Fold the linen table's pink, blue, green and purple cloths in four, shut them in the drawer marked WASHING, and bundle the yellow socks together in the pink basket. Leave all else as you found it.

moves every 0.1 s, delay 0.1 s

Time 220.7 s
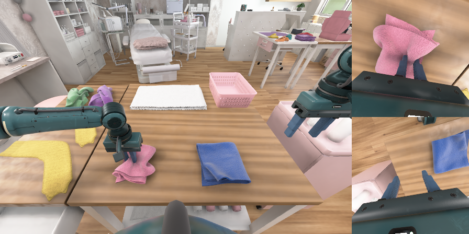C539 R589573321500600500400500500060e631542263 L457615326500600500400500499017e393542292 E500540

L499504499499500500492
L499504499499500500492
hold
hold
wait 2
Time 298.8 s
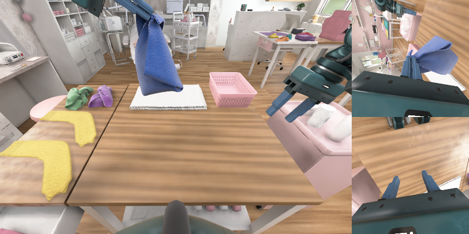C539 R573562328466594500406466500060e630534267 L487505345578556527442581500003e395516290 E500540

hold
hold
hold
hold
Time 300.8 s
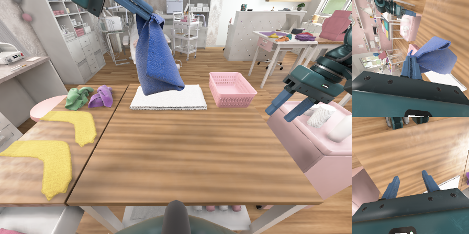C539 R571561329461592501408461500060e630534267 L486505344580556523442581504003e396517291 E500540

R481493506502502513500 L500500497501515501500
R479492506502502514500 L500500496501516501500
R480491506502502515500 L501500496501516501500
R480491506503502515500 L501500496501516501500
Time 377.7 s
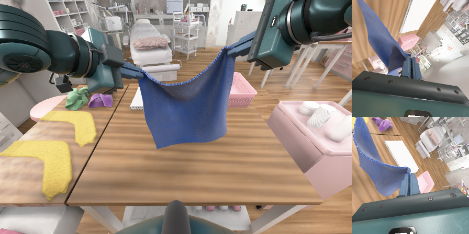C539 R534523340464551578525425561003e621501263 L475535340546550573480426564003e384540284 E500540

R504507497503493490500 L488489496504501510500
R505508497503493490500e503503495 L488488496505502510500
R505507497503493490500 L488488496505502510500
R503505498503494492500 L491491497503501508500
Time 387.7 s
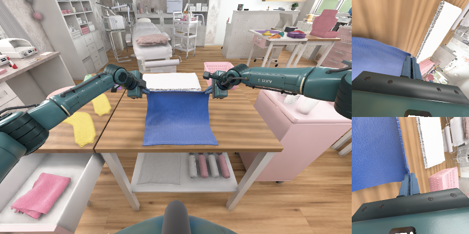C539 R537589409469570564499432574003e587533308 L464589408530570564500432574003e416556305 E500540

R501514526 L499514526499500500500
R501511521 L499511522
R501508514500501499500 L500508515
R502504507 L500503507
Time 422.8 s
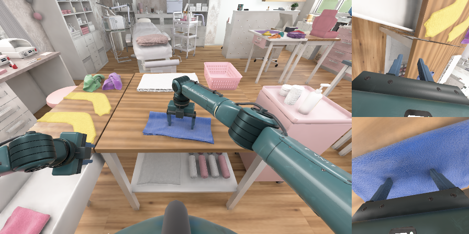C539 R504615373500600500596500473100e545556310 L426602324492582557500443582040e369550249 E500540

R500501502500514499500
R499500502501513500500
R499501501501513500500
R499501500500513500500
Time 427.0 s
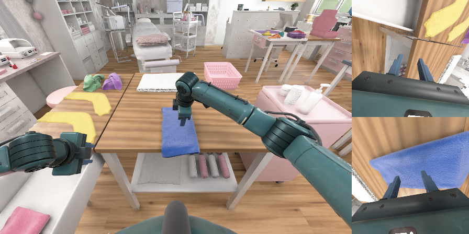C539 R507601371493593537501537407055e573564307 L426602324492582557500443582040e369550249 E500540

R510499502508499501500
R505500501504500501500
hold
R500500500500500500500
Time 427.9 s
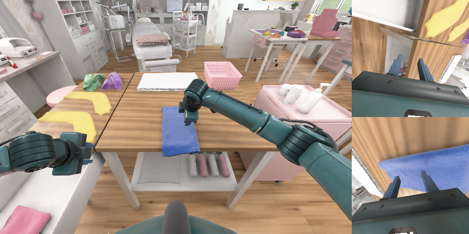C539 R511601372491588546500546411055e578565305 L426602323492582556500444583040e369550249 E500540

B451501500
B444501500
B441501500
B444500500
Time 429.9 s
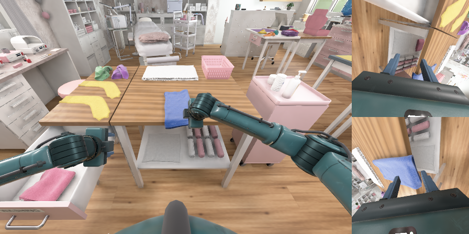C539 R516602371489574566500566425055e588571300 L443604339497569572501428569055e378566264 E500540

R507505498516499500500 L535507528513502498500
R506506498516499501500 L535507527513502497500
R505507498516499501500 L533508526514503497500
R503507497517499500500 L532509524514503497500
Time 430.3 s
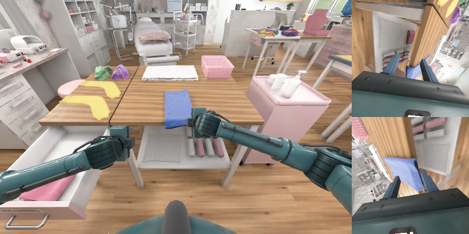C539 R518604370487557581500582443055e594576294 L457606351501554584500416554055e389578272 E500540

R501507497517499500500 L531510522514503498500
R501509498516499500500 L529509520515503498500e524519507
R500510499517499500500 L527511518516503499500e523519505
R499512498517500500500 L526513517516503499500e524520502
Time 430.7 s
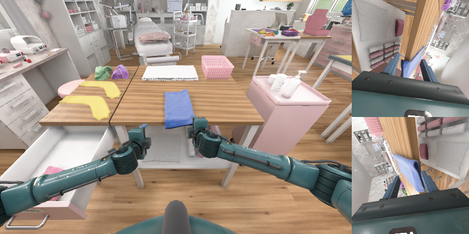C539 R519608370486535593500594465055e595583287 L470611360506534594500406534055e399587275 E500540

R498514498517500500500 L525515515516503499500e525520500
R499515498517500499500 L523516513516503499500
R497516498516499499500 L522517511515503499500
R497513498513499500500 L517514508512503499500
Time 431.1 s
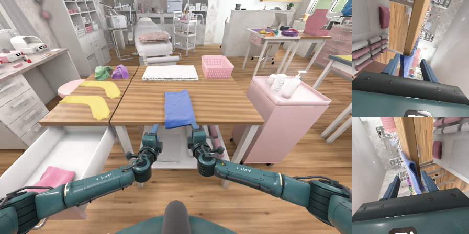C539 R518614369486512598500599488055e592592282 L481617366511512599500401512055e411595275 E500540

R497509499509499500500 L511510505509502500500
R499504499505500500500 L505505502505501500500
hold
hold
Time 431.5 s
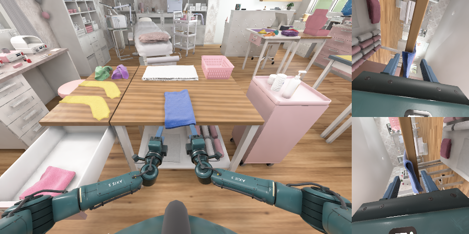C539 R517617369486503599500600497055e590594280 L484620367513503599500400503055e415598275 E500540

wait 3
L500500501
R500500501
L500500501
hold
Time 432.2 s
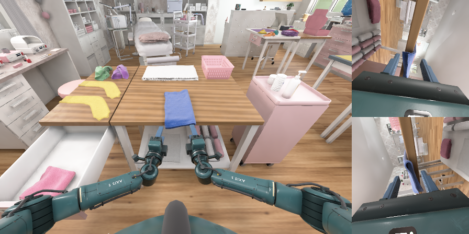C539 R518617369486503599500600497055e589594280 L484620367513503599500400503055e415598275 E500540

hold
R503500504 L503501502
R506501508 L507502506
R508501513 L510503510
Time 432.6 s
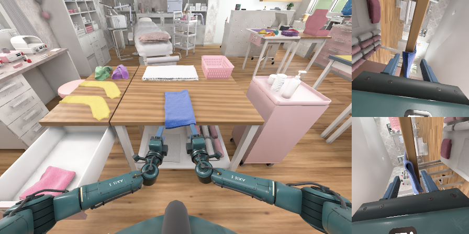C539 R519617370486503599500600497055e590594281 L486620369514503599500400503055e417598276 E500540

R507501517 L511503514
R504500519 L510502517
R501500518 L507501519
R499500516 L504500520
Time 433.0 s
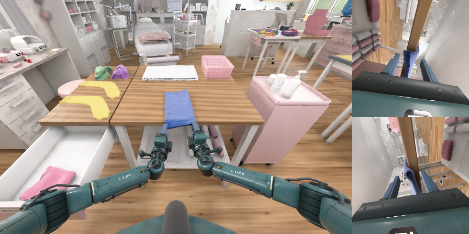C539 R520617378486503599500600497055e588592283 L490621376513503599500400503055e423598280 E500540

R499500514 L503500519
R498500510 L501500515
R499500507 L500500510
L500500505
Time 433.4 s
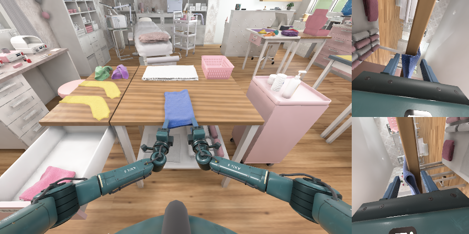C539 R520617383486503599500600497055e585592285 L490621382513503599500400503055e427596283 E500540

R500500501
hold
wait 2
R499500500500500499460 L500499499500500500460
R499500500500499499460 L500497498499500500460
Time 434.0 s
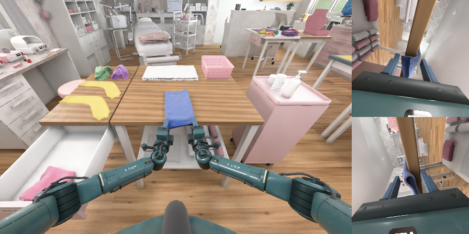C539 R520617383486503599500600497055e585592285 L490621383513503599500400503055e427596283 E500540

R500500500500499500460 L500496498499500499460
R500500499500500500460 L500496498500500500490
R500500499500500500464 L500496498500500500490
L500496497500500500490e496497502
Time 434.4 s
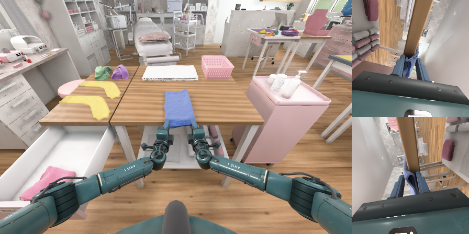C539 R519617383485503599501600497022e585592285 L490619382513504599500400504021e426596283 E500540

L499496498500500500492
R500501501 L500496498500500500493
L500497499
hold
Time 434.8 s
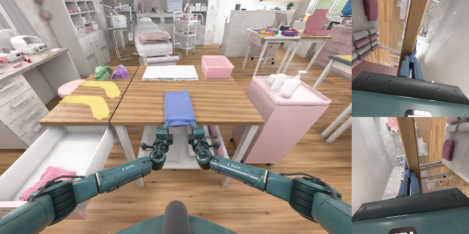C539 R519617383485503599500600497005e585592285 L490617381514504599500400504008e424595283 E500540

R500500500
hold
hold
R500494501497501500500e503494504 L501493500498499500500
R501486502494502500500e506490507 L501485501495499500500
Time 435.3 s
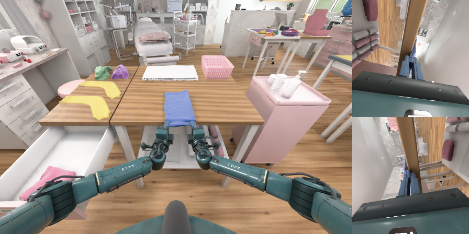C539 R519616383485505599500600495005e586591286 L490616381513505599500400505008e424595283 E500540

R501478503491503500500e509487509 L500477502491499500500
R501475503488502500500e509484511 L500474502489499500500
R500472504487501500500e509480513 L500471502488500500500
R501472504487501501500e508477514 L501470503487500500500
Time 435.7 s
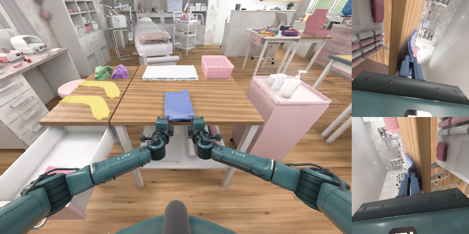C539 R520606384488520597501598479005e589584290 L490605382511520597499402520008e421590288 E500540

R500472504487501501500 L501471504487500500500
R500472504487500500500 L501471503487501500500
R500472504487500500500 L501471503487501500500
R500471504487500501500 L501470503487501500500
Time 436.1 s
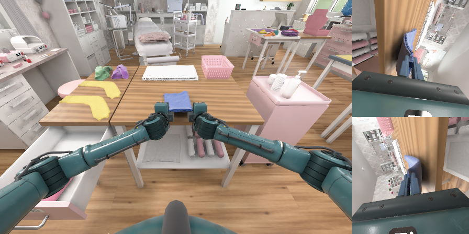C539 R520594385488538592501592462005e591574296 L490593383511538592500408538008e419580295 E500540

R500472504488501501500 L501470504489500500500
R500471504490500500500 L501470504490500500500
R500471505491500500500 L500471505491500500500
R500470506491500501500 L500470505492501500500
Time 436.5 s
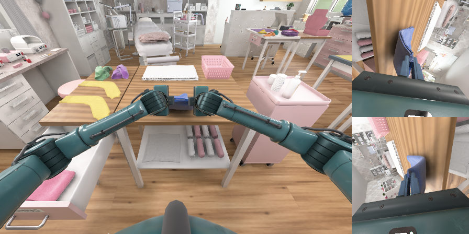C539 R520581387488551585501586448005e590564302 L490580385511551585500414552008e421571301 E500540

R500470506492501501500 L500470505492501500500
R500470505492501500500 L501469505493500500500
R500470504492500500500 L501470504493500500500
R500470504493500500500e492475509 L500470503493500500500
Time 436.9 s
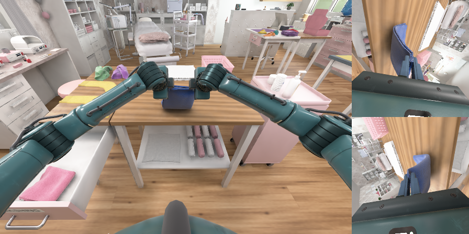C539 R520568389488561578500579439005e587555306 L490567387512560579500421561008e425562306 E500540

R500470502493500500500 L500469503493500500500
R500469501494500501500 L500468502494500500500
R500469501495500501500 L500468501495500500500
R500468500496500500500 L500468500496500500500
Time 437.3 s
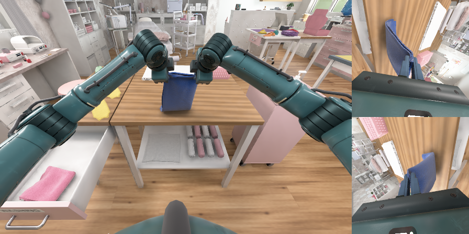C539 R519556390488567573500573432005e583546309 L490554388511567573500426568008e429552309 E500540

R500468500496500500500 L500469500497500500500
R500469500496500500500 L500469500497500500500
R500469500496501500500 L500468500496500500500
R500470498496501500500 L500469498496500500500
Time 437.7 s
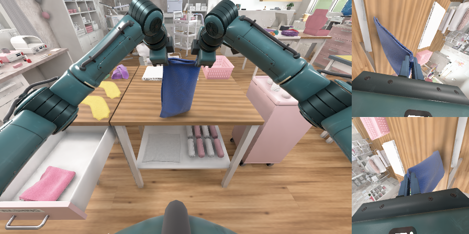C539 R519542390488572569500569428005e579537310 L490540388511571569499430572008e433542311 E500540

R500479488497500500500 L500479488497500500500
R499488478498500500500 L500488477498500500500
R499495471 L500495470
R499498469 L499498469
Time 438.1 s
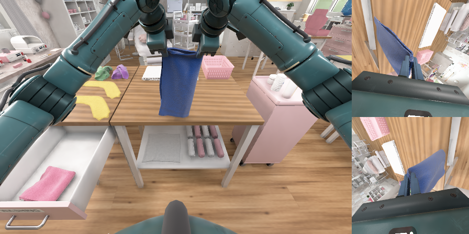C539 R519536382488573567500567426005e580534310 L490534380512573567499432574008e432539311 E500540

R500499468 L499500468
R500499468 L499500468
R499500468e512500496 L500500468e490499499
R499501469 L500500469e485491497
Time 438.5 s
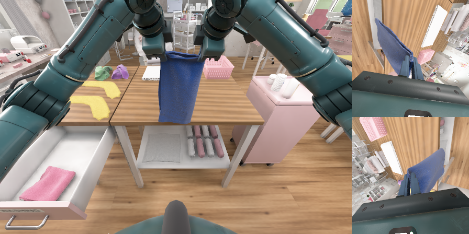C539 R519535368488573567500567426005e586535308 L490534366512573567499432574008e428541310 E500540

R499500475 L500500475e484487496
R500500483 L500500482e489486497
R500501491 L500501491e493492498
hold
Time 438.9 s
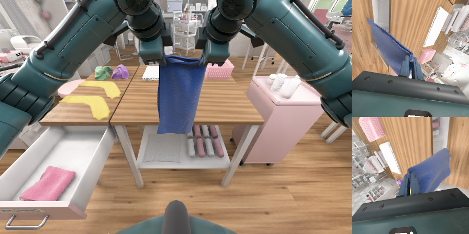C539 R519535360488574567500567426005e588535307 L490534358512573567499432574008e423536309 E500540

L500500500
hold
hold
hold
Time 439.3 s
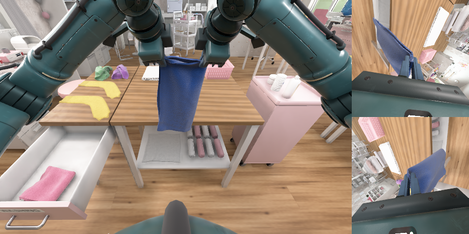C539 R519535360488574567500567426005e588535307 L490534358512573567499433574008e423536309 E500540

hold
hold
hold
hold
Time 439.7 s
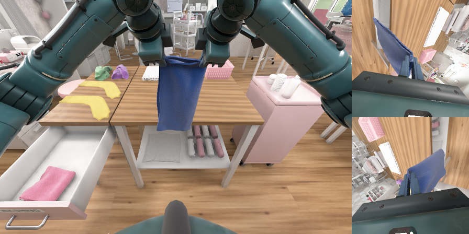C539 R519535360488574567500567426005e588535307 L490534358512573567499433574008e423536309 E500540

hold
hold
hold
hold
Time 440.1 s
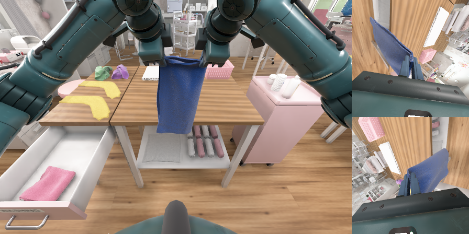C539 R519535360488574567500567426005e588535307 L490534358512573567499433574008e423536309 E500540

hold
hold
B501501500
B501503500
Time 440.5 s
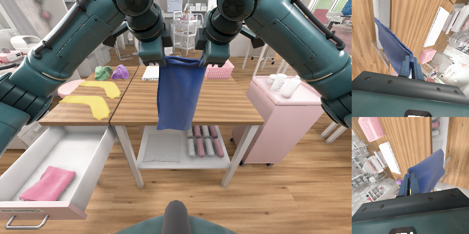C539 R519535360488574567500567426005e588535308 L490534358512573567499433574008e423536309 E500540

B500506500
B499509500
B500511500
B500514500
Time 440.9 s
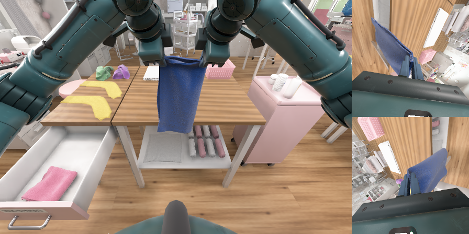C539 R519535360488574567500567426005e588535308 L490534358512573567499433574008e423536309 E500540

B500516500
B499519500
B499521500
B500523500
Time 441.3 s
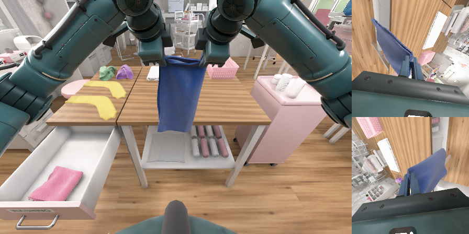C539 R519535360488574567500567426005e588535307 L490534358512573567499433574008e423536309 E500540

B500525500
B500527500
B499529500
B499531500
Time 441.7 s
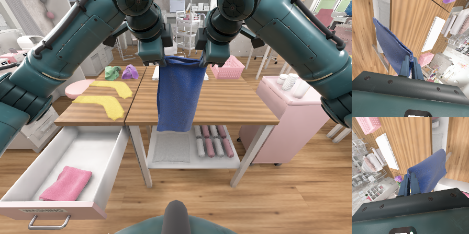C539 R519535360488574567500567426005e588535307 L490534358512573567499433574008e423536309 E500540

B499533499
B500534499
B500535500
B500537500
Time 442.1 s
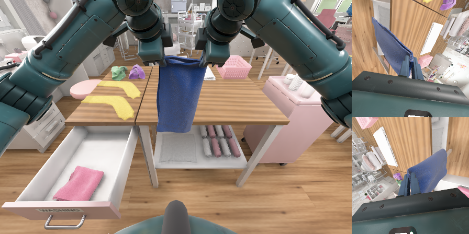C539 R519535360488574567500567426005e588535307 L490534358512573567499433574008e423536309 E500540

B499538500
B499539500
B499539500
B499540500
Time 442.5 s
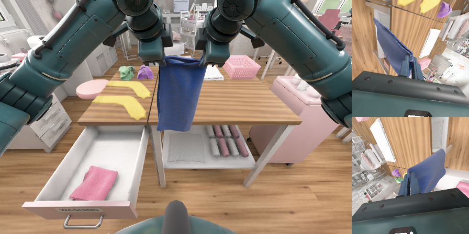C539 R519535360488574567500567426005e588535307 L490534358512573567499433574008e423536309 E500540

B499540500
B500541500
B500541499
B499541499
